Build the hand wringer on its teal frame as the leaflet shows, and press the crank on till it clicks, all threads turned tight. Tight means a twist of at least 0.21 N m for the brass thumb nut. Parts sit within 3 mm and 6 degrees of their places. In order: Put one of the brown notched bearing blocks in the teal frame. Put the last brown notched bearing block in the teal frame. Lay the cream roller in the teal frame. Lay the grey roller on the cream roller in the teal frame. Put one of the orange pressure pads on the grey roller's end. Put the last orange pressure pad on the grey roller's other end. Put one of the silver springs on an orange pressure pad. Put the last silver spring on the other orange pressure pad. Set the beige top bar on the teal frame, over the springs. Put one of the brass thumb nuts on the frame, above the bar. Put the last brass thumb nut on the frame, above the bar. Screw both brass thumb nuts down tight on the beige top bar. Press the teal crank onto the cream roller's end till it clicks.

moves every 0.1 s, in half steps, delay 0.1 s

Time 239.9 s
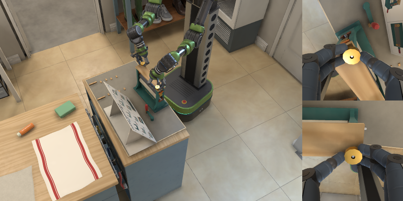C553 R479870609500600502443498582020t500480644i512517646m488517646e498832702 L503871556502600500400502509020t500519644i512483645m488482646e563834629

R500496502496606501500t500504499i500497499m500497499 L499494506501606504500t500497499i500503499m500502499
R502496502496558501500t500499500i500501500m500501500 L501494506502560502500t500501500i500499500m500499500
Rt500498500i500502500m500502500 Lt500502500i500498500m500498500
hold
R502498502 L499496504
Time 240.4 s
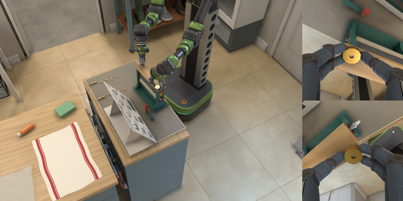C553 R479870609500600500497500600025t500478644i512519646m488520646e504838707 L503870556500600500422500562024t500521644i512481646m488480646e560825620

hold
Lt500499500i500500499
Rt500502500
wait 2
R501498504500454500500 L502498502498452500500i500501500
R501498504502406500500i500499499 L502500502498404500500
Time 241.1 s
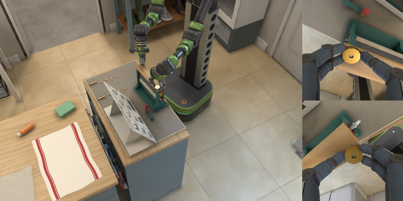C553 R479870609500600500496500600024t500479644i512520646m488520646e504838707 L502870556501600500421500562024t500521644i512480645m488479646e560824620

R501498504500368500500 L502500502500366500500m500501499
R501498504500354498500t500501499 L500498502500354502500
R501496504498350498500 L500498502500352502500
R501496504498356498500t500497501i500499501m500499500 L500496502498358502500t500503501i500500501m500498501
R501496504498392498500t500504500i500497500m500496499 L500496502497394503500t500496499i500503500m500503500
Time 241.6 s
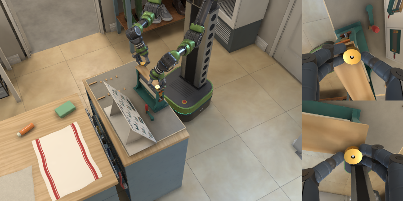C553 R480870609499600501418498557025t500478644i512520645m488520646e497830700 L503871556501600501404502474024t500522644i512481646m488480645e564836630

R502496502498444498500t500512497i500491498m500491497 L497496503497444503500t500488496i500508498m500509498
R502496502498520498500t500517493i500487495m500487495 L499498506500520502500t500482493i500513495m500514495
R500498502500586500500t500512495i500490496m500490496 L499496506500586500500
R500496502500630500500t500509497i500491497m500490497 L498496508500630500500i500512496m500514496
R500496502498648500500 L498496508500648500500
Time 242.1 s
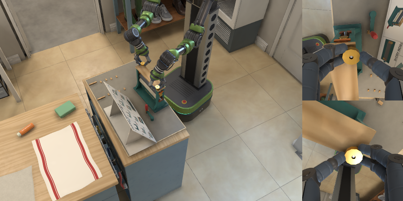C553 R480871609499600501414499551019t500481643i512517645m488518645e495826697 L503871556501600500406501467019t500518643i512483645m488481645e564838633

R500496502496654499500m500491498 L500496508500654502500t500485495
R500496502496646501500t500508498i500494499m500493499 L501496506502648502500t500489496i500508497m500510497
R500496502496604501500t500503499i500498499m500498499 L501496506501606504500t500496499i500503499m500503499
R500496502498548500500t500499500i500501500m500501500 L501496506502550502500t500501500i500499500m500499500
R502496502498474500500t500498499i500502499m500502499 L501496504502476502500t500502500i500498500m500498500
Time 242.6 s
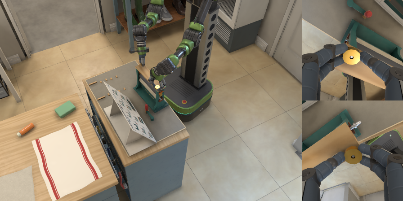C553 R479870609500600500491500600021t500480644i512518646m488518646e503837706 L502871556500600499418501557021t500520644i512483646m488480646e560826622

R501498504500414500500t500499500 L501496504500416500500
R503498505500374500500 L501498504500376500500
R503498505500356500500 L501496504500358500500
R503496505498350498500 L500498502500352502500
R502496502499356496500t500497501i500499501m500499501 L500496502500358502500t500503502i500498501m500502501
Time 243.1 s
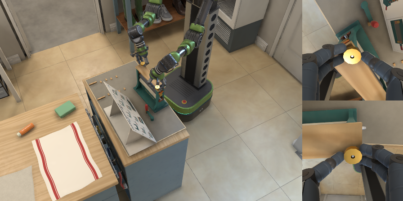C553 R479870609499600501432498573025t500478644i512520645m488520645e499833703 L503870556501600500400501495025t500522644i512481646m488479646e563834628

R503496503499392496500t500504499i500498500m500498500 L500496502498394502500t500497500i500503500m500504500
R502496502498444498500t500512496i500493498m500492498 L497496503498444502500t500489496i500509497m500509497
R501498504498520500500t500518493i500488496m500487496 L499498504500520502500t500482493i500514495m500514495
R500498502500586500500i500487496 L499496506500584500500
R500496502500630500500t500515495i500487496m500487496 L499496506500628500500i500513496m500513496
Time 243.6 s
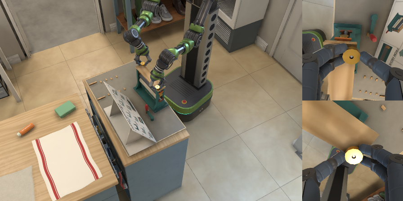C553 R480870609499600500406499535020t500481643i512518645m488519646e495823695 L503871556501600501413501451019t500519643i512483645m488482646e564839635

R499496504498648500500 L499496506500648502500
R499496504498654500500 L499496506500656502500t500485495
R501496504496646499500t500512496i500493498m500490497 L501494506501648504500t500489496i500509497m500509497
R502496502496606501500t500504498i500498499m500497499 L501494506501608504500t500496499i500503499m500503499
R502496502496560501500t500499500i500502500m500501500 Lt500501500i500499500m500499500
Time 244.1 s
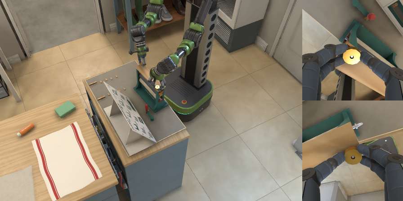C553 R479870609501600501480499598019t500480644i512515645m488518646e501836705 L503871556501600499412501547019t500519643i512484646m488482646e562829624

Rt500498500i500503500m500502500 Lt500502500i500498500m500497500
hold
R503498503i500501500
L501498504500502500500
hold
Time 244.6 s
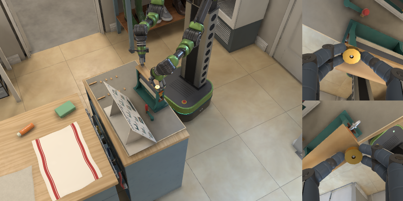C553 R479870609500600500498500600024t500478644i512519645m488521646e504838707 L503870556500600500421500562024t500521644i512481646m488479646e560825620

hold
hold
R502498502502466500500i500500499m500501500 L500496502500466500500t500501500
R503498503502430500500t500501500 L500496502500432500500
R502498502500404500500 L500496502500404500500
R501498504498400500500t500501502i500503502m500497501 L501498504500402500500t500500502i500502501m500499501
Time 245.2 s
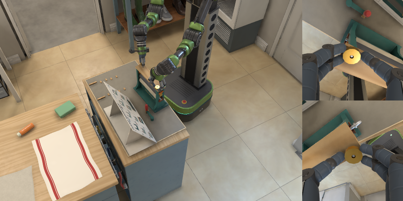C553 R480870609500600501482499598025t500478644i512520645m488521646e503837706 L503870556500600500413500550025t500522644i512481646m488479646e561827622

R501498504498426498500t500501502 L499496504500428500500t500499502
Rt500497501m500496500 L499498504500460502500t500498501
Rt500505498i500496499m500496498 Lt500496500i500499500
R500498502t500516493i500487495m500488495 Lt500495498i500505498m500505498
Ri500487496 L501498504t500487495i500513495m500512496
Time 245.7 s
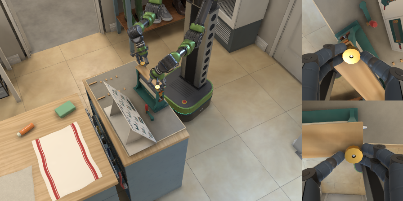C553 R480870609500600500440500580025t500479645i512523647m488519647e499833703 L503870556500600500400500506025t500521645i512481647m488478647e564834628

R500496502500506500500m500488496 L501498504500506500500t500486494i500514495m500513496
R499496504500534502500t500517493i500487496m500485494 L501496506500534498500t500483493i500516494m500513496
R497496503500568502500t500520491i500485494m500483493 L501496506500568498500t500480491i500518493m500515495
R497496503500594502500t500523489i500483493m500480491 L501496506500592500500t500477489i500520492m500517494
R497496503498600500500t500526487i500481492m500478490 L501496506500598502500t500475487i500522490m500519492
